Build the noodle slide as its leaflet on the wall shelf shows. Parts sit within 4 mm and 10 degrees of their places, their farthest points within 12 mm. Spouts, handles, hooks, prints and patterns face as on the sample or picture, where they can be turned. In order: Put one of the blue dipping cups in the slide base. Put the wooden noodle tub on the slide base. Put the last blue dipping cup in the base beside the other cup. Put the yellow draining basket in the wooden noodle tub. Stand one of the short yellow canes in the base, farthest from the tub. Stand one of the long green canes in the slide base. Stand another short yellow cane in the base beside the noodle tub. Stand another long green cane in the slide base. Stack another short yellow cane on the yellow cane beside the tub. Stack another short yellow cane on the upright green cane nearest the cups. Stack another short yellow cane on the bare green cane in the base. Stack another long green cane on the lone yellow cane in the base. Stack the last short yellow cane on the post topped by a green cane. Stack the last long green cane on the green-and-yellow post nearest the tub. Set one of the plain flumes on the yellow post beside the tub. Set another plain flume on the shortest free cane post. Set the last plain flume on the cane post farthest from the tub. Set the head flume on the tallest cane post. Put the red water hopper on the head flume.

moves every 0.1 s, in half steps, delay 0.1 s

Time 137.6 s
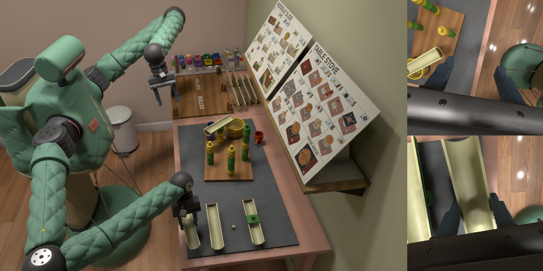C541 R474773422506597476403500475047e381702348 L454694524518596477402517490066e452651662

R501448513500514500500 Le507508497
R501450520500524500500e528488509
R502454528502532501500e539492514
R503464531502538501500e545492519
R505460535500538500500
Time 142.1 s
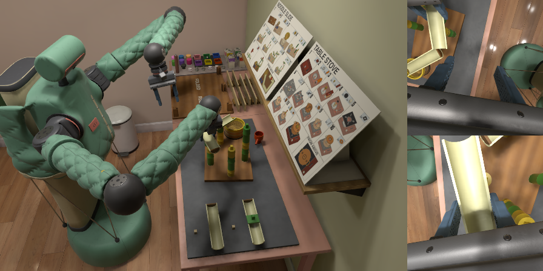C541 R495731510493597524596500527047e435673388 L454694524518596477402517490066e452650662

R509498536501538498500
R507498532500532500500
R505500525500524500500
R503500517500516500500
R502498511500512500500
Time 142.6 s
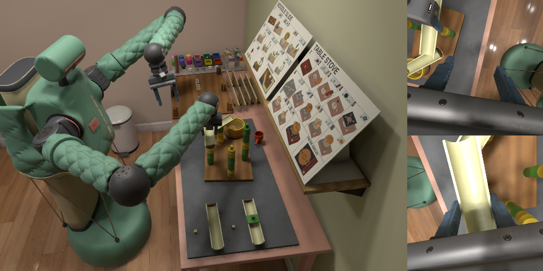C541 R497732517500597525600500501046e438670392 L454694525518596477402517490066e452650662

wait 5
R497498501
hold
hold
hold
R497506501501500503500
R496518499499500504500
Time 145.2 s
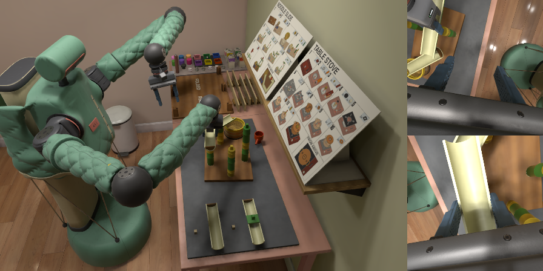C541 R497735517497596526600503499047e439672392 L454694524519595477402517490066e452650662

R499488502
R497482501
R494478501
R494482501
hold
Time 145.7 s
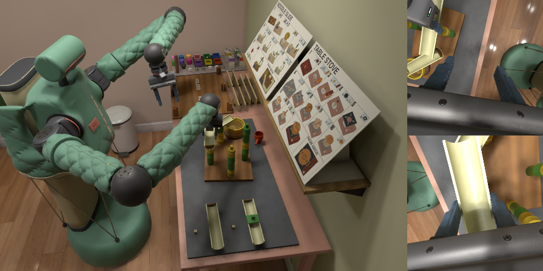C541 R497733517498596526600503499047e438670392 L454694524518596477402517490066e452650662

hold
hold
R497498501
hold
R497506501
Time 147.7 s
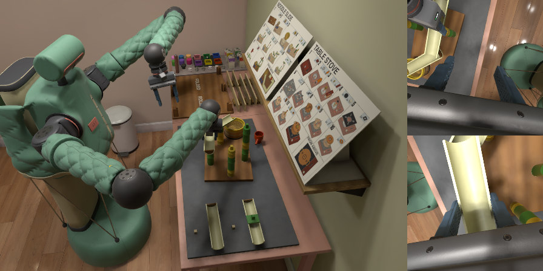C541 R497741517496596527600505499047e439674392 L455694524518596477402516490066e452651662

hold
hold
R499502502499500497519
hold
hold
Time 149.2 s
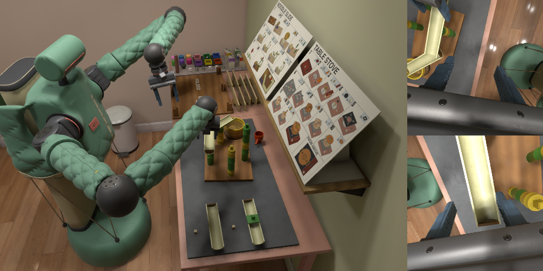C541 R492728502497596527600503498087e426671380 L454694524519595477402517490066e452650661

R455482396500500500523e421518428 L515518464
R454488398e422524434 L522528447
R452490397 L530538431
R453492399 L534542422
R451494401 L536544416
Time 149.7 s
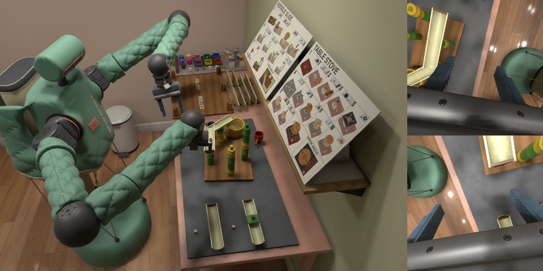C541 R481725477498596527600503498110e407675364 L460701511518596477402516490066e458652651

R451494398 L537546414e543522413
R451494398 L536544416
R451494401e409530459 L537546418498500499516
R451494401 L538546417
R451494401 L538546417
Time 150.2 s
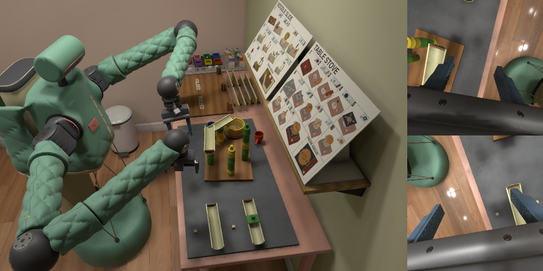C541 R467724447498596527600503498110e375686348 L471715485518596477402516490082e470658624

R453496402 L536546416
R454496405 L536546416
R458494416 L536550416e520532404
R465494430 L538550417
R475496451 L537550418
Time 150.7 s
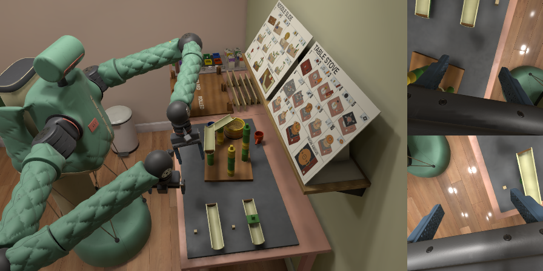C541 R456724423498596527600503499110e353696343 L481729463518596477402516490082e475665601

R485498473 L537552418
R492496490 L537554418
R497496498 L537556421
L535554424
L533554428
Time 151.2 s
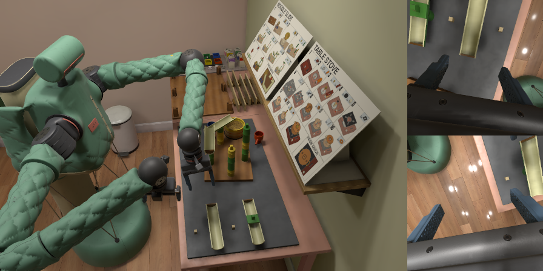C541 R454724419497596527600503498110e349698342 L491744441518596477402516490082e477676580

L527548439
L522540454
L514526469
L508516481
L503504492
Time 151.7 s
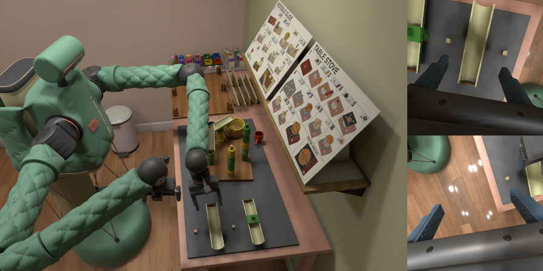C541 R454724419497596527600503498110e349698342 L496754429518596477402516490082e476684568

hold
hold
L502506501
L504520498
L506542492
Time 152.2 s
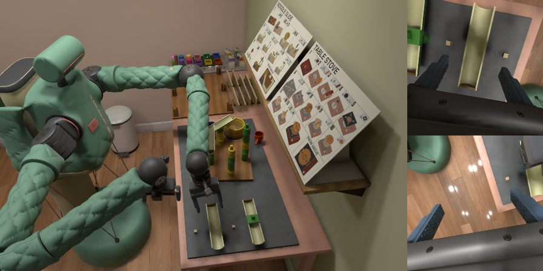C541 R454724419497596527600503498110e349698342 L497757428518595477402517490082e476685567

L509558487
L510566485
L512564486
L510554490
L506540492
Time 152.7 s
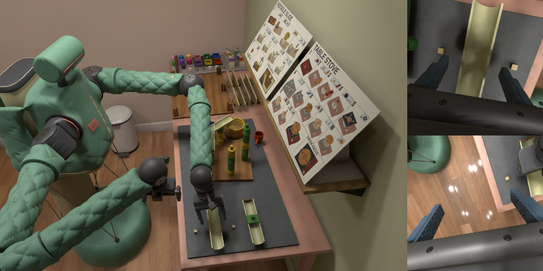C541 R454724419497596527600503498110e349698342 L500772425518596477402516490082e476694562

L503526495
L502514497
L500506500
hold
hold
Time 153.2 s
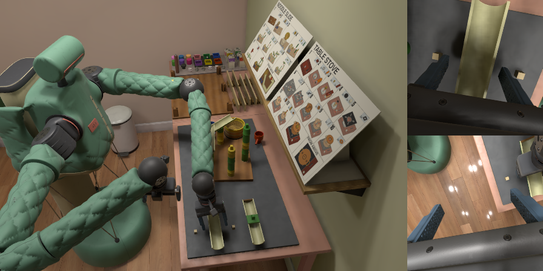C541 R454724419497596527600503498110e349698342 L501778423518595477402517490082e475698560

L499496502500498500460
L499496502500498500460
L499496502500500500460
L499496502500500500460
L499496502500500500460
L496496502500500500490
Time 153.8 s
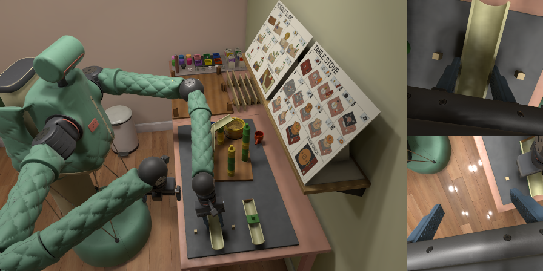C541 R454724419497596527600503498110e349698342 L501778423518596477402516490047e475698559

L498494503500500500490
L499486502500500500490
L499474502e496494485
L498458503500502500500
L500442507500506500500
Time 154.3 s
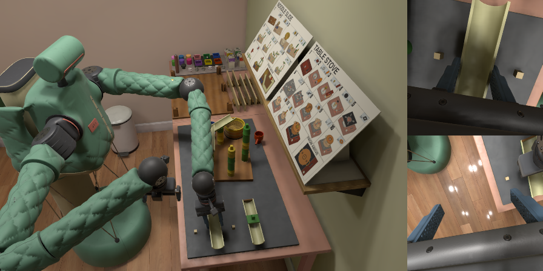C541 R454724419497596527600503498110e349698342 L501775423518596477402516490046e475695560

L503430517500516500500
L505426528498526499500
L507428539498534499500
L510432546500538500500
L511436551502540501500
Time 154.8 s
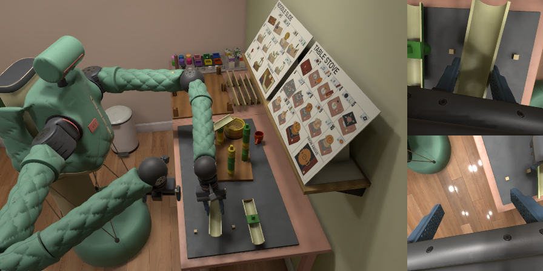C541 R454724419497596527600503498110e350698342 L502758429514595473402517510046e477689571

L511438554500540500500
L511442554500540500500
L514444561500540500500
L513448560499540502500
L513450562500538500500
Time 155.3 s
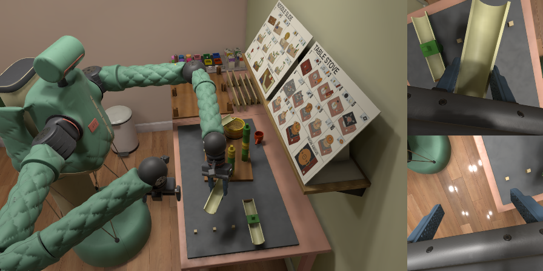C541 R454724419497596527600503498110e349698342 L506744442504595471411517542046e479687583

L513450562500538500500
L515452563502540501500
L514456565502540501500
L515458563500538500500
L516460569500540500500
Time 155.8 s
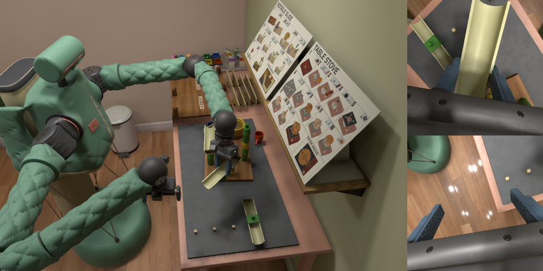C541 R454724419497596527600503498110e349698342 L510731460492596471434516573046e480687599

L514464568500540500500
L514470568500540500500e499504526
L515472566500540500500
L517474570500540500500
L516480569502538501500
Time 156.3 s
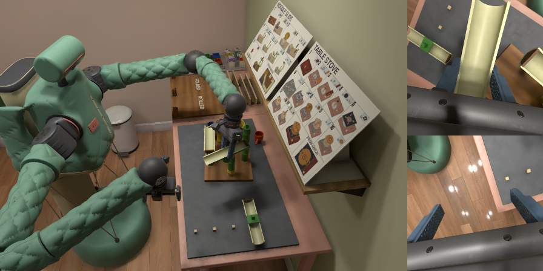C541 R454724419497596527600503498110e349698342 L515723477483595475464517592046e479687609

L516486569502538501500
L514492565500538500500
L514496558500534500500
L510498546500526500500
L506500531500518500500
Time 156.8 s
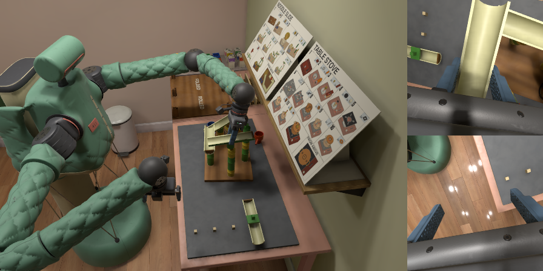C541 R454724419497596527600503498110e349698342 L520721493475595483495517598046e479689616

L501500520501510498500
L500498510501504498500
hold
hold
hold
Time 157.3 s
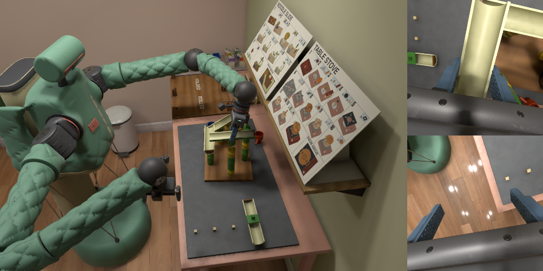C541 R454724419497596527600503498110e349698342 L521722497475596485502516599046e479689617

L496506502497500501500
L494516501
L496526502497500501500
L499530502
L499526502
L497520501e502512489
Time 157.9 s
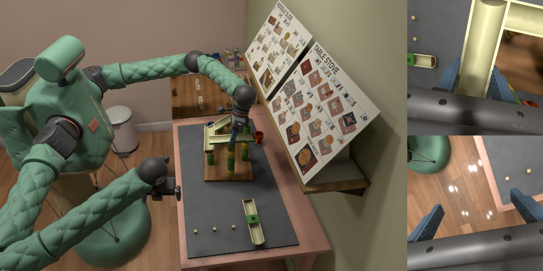C541 R454724419497596527600503498110e349698342 L520728497474595483502518598046e479694619

L496518502e503512488
L496516502e502510489
L494518501
L496518499
L494524498
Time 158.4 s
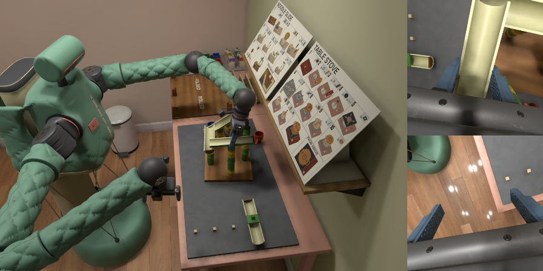C541 R454724419497596527600503498110e349698342 L520731497475595483502518598046e479694619

L494528498
L497514501
L499502502
L497498501
hold
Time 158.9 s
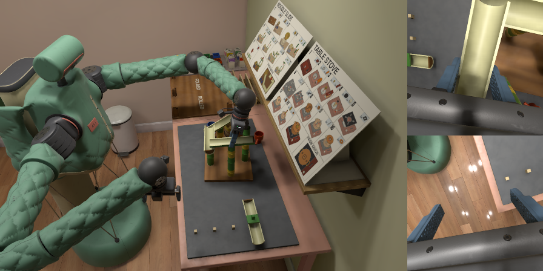C541 R454724419497596527600503498110e349698342 L521731497474595484502518598046e479694619

hold
hold
hold
L496498502499500502520
hold
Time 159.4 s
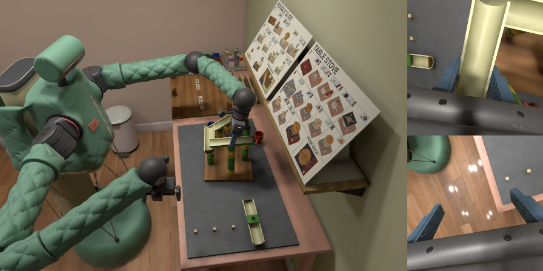C541 R454724419497596527600503498110e349698342 L520731497475595483502518598046e479694619

hold
hold
L497494501
L501486503
L504474505
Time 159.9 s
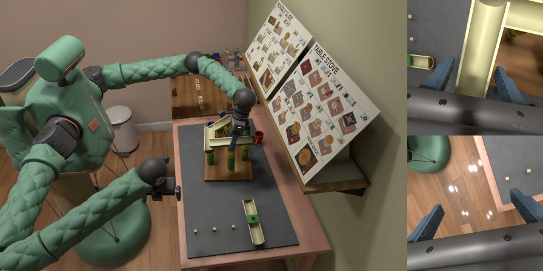C541 R454724419497596527600503498110e349698342 L520731496474595483502518598066e479694619

L509458504499500497500
L512448496502498494500
L514450473505498486500
L512464447506496477516
L511484420506496473500
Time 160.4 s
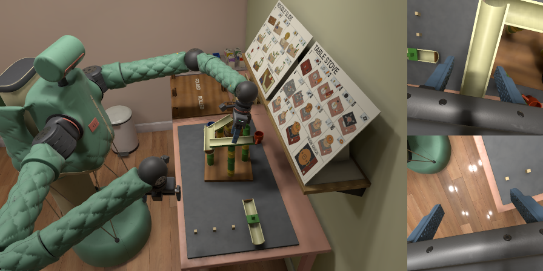C541 R454724419497596527600503498110e349698342 L523720493481597485502516599066e479686612

L511502403507494468500
L508520396507494468500
L509536399507494468500e498484394
L510548407506494470500e496496400
L509554409506492470500
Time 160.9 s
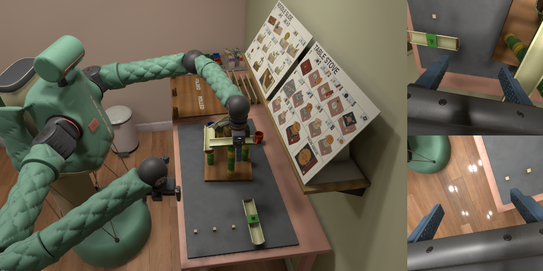C541 R454724419497596527600503498110e349698342 L527725467508599491500509600082e478679589

L510562415505492472500
L511566417505492472500
L513572421506492470500
L513572424508492471500
L515572428506494473500
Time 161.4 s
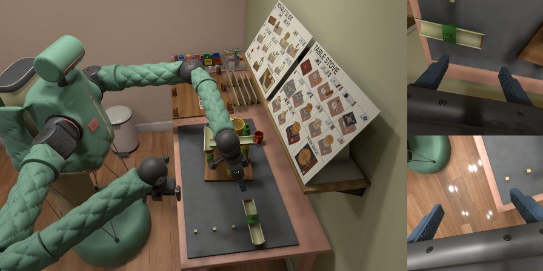C541 R454724419497596527600503498110e349698342 L530743445533594498495504600082e475683565

L516570434505494475500
L515562447503494478500
L512552457504494481500
L509534472502496487500
L504520483503498492500
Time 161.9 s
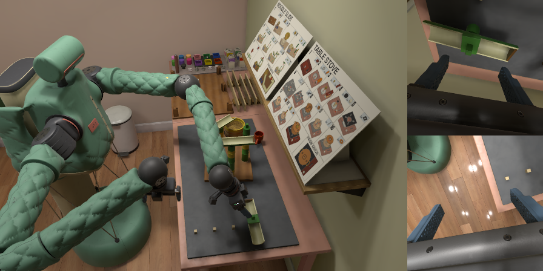C541 R454724419497596527600503498110e350698342 L534759430550586505490500599082e470689547

L502508497
L497502501
hold
hold
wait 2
L505508503498498499500
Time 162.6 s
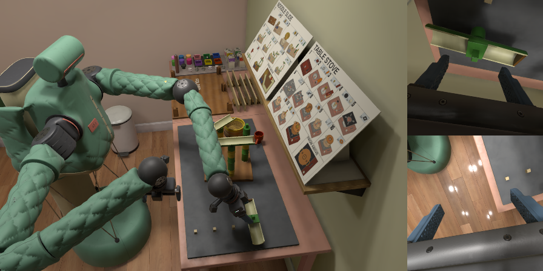C541 R454724419497596527600503498110e349698342 L534761428552585506489500599082e469690545

L512520503
L519534504
L524538504
L518530505
L511518505
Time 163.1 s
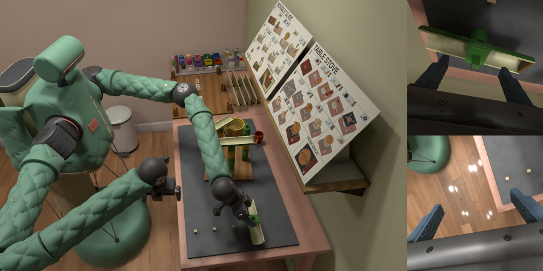C541 R454724419497596527600503498110e349698342 L539769428552585506488500599082e469696543

L504504505
hold
hold
L499496502500500500460
L499496502500500500460
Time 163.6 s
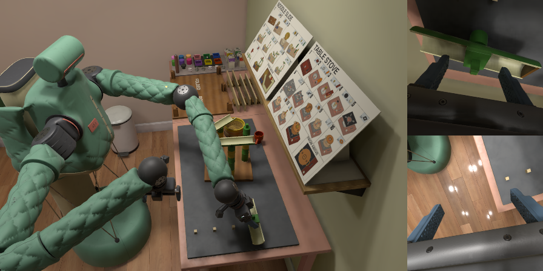C541 R454724419497596527600503498110e349698342 L540771429552585506488500599082e469697543

L499496502500500500460
L499496502500500500460
L496496502500500500460
L496496502498500499460
L498496503498500499473
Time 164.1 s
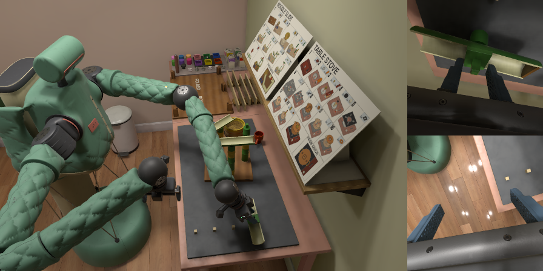C541 R454724419497596527600503498110e349698342 L540771429552585506489500599017e469697543

L501496503500500500500
L499496502
L499486502
L498476503
L498460503
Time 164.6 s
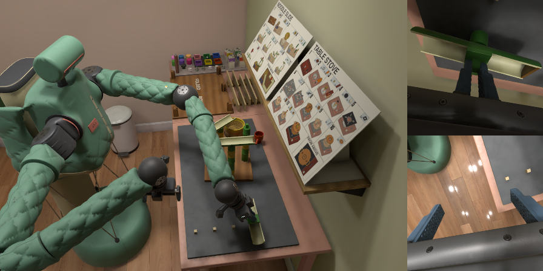C541 R454724419497596527600503498110e349698342 L540770429552585506489500599012e469696543

L497444505
L497424512
L497408522500502500500
L496400534
L499396548500502500500
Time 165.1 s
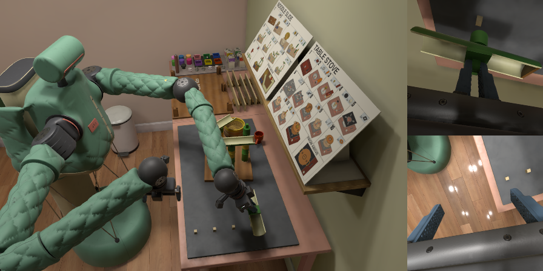C541 R454724419497596527600503498110e349698342 L540752432552585505489500599012e470684550

L496402555500502500500
L497404564500504500500
L497412568
L498416574502502501500
L499420579500504500500
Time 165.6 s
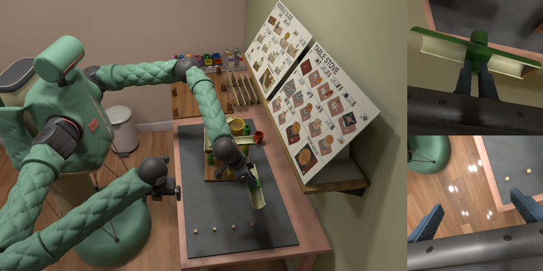C541 R454724419497596527600503498110e349698342 L540728447552585504492500600012e473669568

L498424584500504500500
L498430591
L497436593500502500500
L498442595500504500500
L499448601500504500500
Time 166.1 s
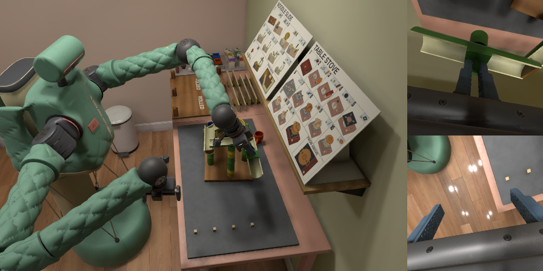C541 R454724419497596527600503498110e349698342 L540710469553585502495500600012e473659593

L499460604502504501500
L500466607
L500476609500504500500
L500486609
L500496609499502502500
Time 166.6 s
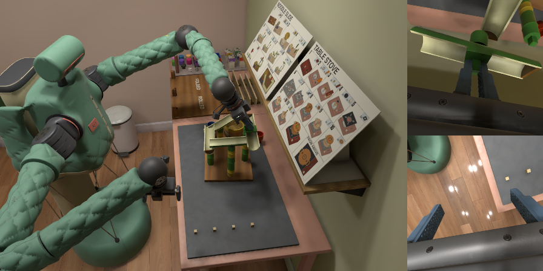C541 R454724419497596527600503498110e349698342 L541702497553585500499500600012e470656620

L499502601499502502500
L500506588
L500508568500502500500
L498506545
L498504530
